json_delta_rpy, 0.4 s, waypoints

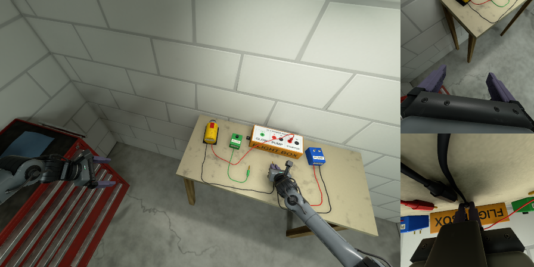R 504 -500 18, 70 -31 -64, 41 91 0, 12. L 588 277 230, 16 -54 -82, -98 -16 -9, 94. Base. Camera 229 -18 920, 54 -14 -83, -25 -97 0

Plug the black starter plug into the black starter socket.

{"right": {"position": {"x": 1.1, "y": -1.8, "z": 13.0}, "rotation": {"roll": 2.4, "pitch": -0.8, "yaw": -1.8}, "grip": 0.00}, "left": {"position": {"x": 0.2, "y": 0.3, "z": 0.2}}, "base": {"forward": 0.0, "left": -0.1, "turn_left": 0.0}}
